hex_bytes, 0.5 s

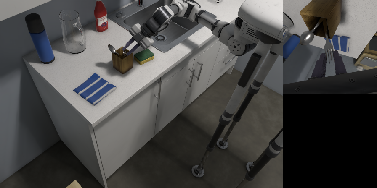R -54 747 893, -68 72 -17, 66 49 -56, 20. Camera 909, 1 77 64, 100 -2 0

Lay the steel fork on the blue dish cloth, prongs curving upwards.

5247AB4F4800800800FFF
